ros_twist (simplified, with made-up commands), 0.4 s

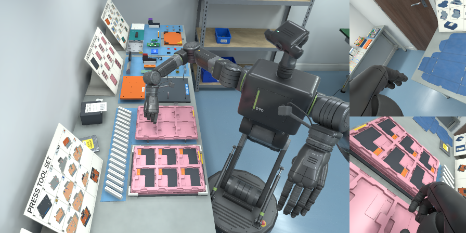R 239 -518 94, -2 -4 -100, 82 57 -4, 18, tips 16 23 106, 17 69 108, 6 43 75, -10 40 66, -21 39 60. L 605 165 488, 0 0 -100, -100 0 0, 96, tips 15 12 123, 21 -106 124, 4 -106 125, -13 -107 122, -28 -104 102. Base. Camera 1109 106 1095, -64 -37 -67, -53 85 4

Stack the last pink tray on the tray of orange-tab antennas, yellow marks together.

right_twist: {linear: {x: -0.101, y: 0.022, z: -0.021}, angular: {x: 0.06, y: -0.06, z: -0.01}}
right_gripper: {position: 0.014}
right_thumb: {thumb_x: 0.003, thumb_y: 0.009, thumb_z: 0.001}
right_index: {index_x: 0.000, index_y: 0.000, index_z: 0.000}
right_middle: {middle_x: 0.000, middle_y: 0.000, middle_z: 0.000}
right_ring: {ring_x: 0.000, ring_y: 0.000, ring_z: 0.000}
right_little: {little_x: 0.000, little_y: 0.000, little_z: 0.000}
left_twist: {linear: {x: 0.000, y: 0.000, z: 0.000}, angular: {x: 0.00, y: 0.00, z: 0.00}}
left_gripper: {position: 0.096}
left_thumb: {thumb_x: 0.000, thumb_y: 0.000, thumb_z: 0.000}
left_index: {index_x: 0.000, index_y: 0.000, index_z: 0.000}
left_middle: {middle_x: 0.000, middle_y: 0.000, middle_z: 0.000}
left_ring: {ring_x: 0.000, ring_y: 0.000, ring_z: 0.000}
left_little: {little_x: 0.000, little_y: 0.000, little_z: 0.000}
cmd_vel: {linear: {x: 0.000, y: 0.000}, angular: {z: 0.000}}
